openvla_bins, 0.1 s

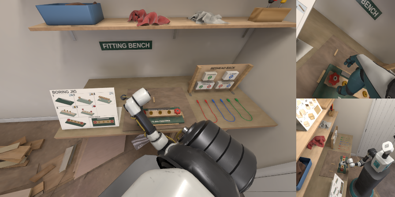R -42 49 698, 0 69 73, 2 -73 69, 71, tips 15 4 124, 24 90 126, 6 89 125, -10 41 64, -21 39 58. Base. Head -42 46. Camera 699, 0 -69 -72

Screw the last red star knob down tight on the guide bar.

128 128 128 128 128 128 188 128 128 128 128 128 128 128 128 128 128 128 129 128 128 128 128 128 128 128 128
